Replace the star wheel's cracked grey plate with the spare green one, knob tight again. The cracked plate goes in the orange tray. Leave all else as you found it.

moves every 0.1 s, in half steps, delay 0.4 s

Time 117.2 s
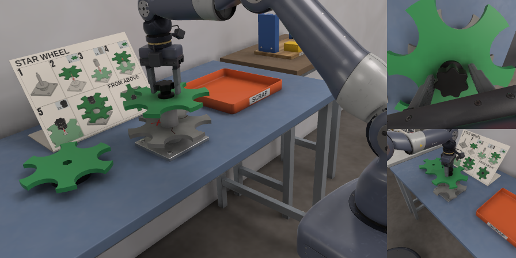C525 R475583501500600500589500454063e536512444

R502498498502612500500
R502498498500612500500
R502498498500582500500
R502498498500538500500
R502498498
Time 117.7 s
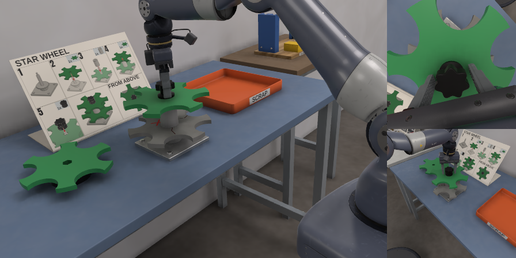C525 R475583501500600500506500400063e536512444

R502498500500500500460
R502498500500498500460
R504498498500500500460
R504498498500500500460
R504498498500500500490
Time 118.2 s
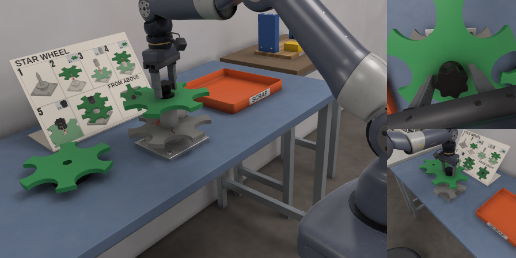C525 R475583501500600500450500414063e536512444

R504498498500470500490
R504498500500426500490
R504498500500398500500
R504498500500390500500
R504498500500390500500
